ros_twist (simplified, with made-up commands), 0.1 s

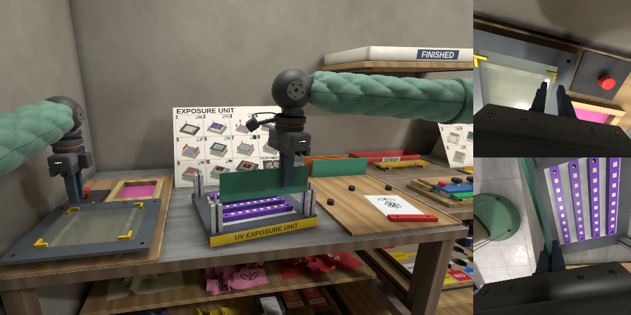R 622 -253 131, 1 2 -100, 97 -26 0, 3. L 949 162 74, 0 1 -100, 91 -41 0, 20. Base. Camera 213 161 353, 80 -54 -28, -56 -83 0

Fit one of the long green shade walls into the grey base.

right_twist: {linear: {x: 0.002, y: 0.002, z: -0.030}, angular: {x: -0.04, y: 0.03, z: 0.00}}
right_gripper: {position: 0.000}
left_twist: {linear: {x: 0.000, y: 0.000, z: 0.000}, angular: {x: 0.00, y: 0.00, z: 0.00}}
left_gripper: {position: 0.020}
cmd_vel: {linear: {x: 0.000, y: 0.000}, angular: {z: 0.00}}
